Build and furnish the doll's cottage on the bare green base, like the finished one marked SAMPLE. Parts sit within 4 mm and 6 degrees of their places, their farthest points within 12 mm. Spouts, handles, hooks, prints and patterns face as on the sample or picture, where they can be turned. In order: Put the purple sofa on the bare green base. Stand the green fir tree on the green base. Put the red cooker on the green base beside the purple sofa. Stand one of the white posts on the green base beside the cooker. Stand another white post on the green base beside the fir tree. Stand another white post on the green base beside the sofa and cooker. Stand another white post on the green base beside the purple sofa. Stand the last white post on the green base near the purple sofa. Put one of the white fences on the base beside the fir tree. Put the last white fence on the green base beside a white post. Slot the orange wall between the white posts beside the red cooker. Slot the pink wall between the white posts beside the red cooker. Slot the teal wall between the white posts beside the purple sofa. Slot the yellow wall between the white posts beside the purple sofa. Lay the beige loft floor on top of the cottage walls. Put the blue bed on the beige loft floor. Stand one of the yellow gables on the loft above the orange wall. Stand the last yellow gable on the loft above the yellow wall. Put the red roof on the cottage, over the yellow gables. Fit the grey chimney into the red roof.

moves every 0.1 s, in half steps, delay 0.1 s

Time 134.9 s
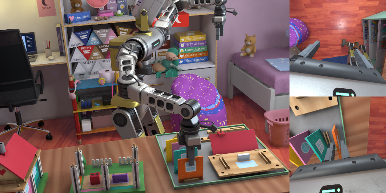C522 R535685534500600500518500402019e479622579 L602622775500600500465500406110e542573814

R500500500500500500481
hold
hold
hold
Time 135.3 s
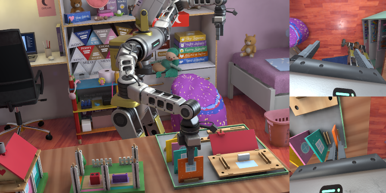C522 R535685534500600500518500402005e479622579 L602622775500600500465500406110e542573814

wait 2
R500482500
R498464501
R489448501500506500500
R475440499500512500500
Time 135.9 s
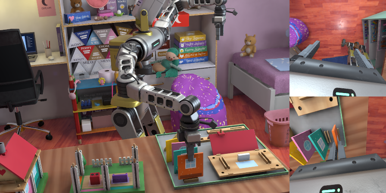C522 R534680534500600500518500402005e478621579 L602622775500600500465500406110e542573814

R453444499500522500500
R431452500502530499500
R420458499501536497500
R418460500499538498500
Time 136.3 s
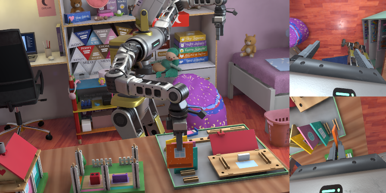C522 R520667534501600500495500400005e463613578 L602622775500600500465500406110e542573814

R418462500500538500500
R418462500502538499500
R418462500502538499500
R417460498499536498500
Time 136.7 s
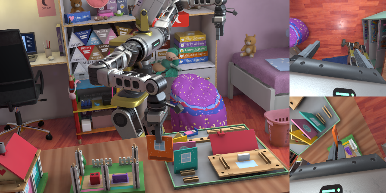C522 R502659534502600499467500406005e447606582 L602622775500600500465500406110e542573814

R417460498499536498500
R418462500500538500500
R418464500500538500500
R417466498500538500500e453480532
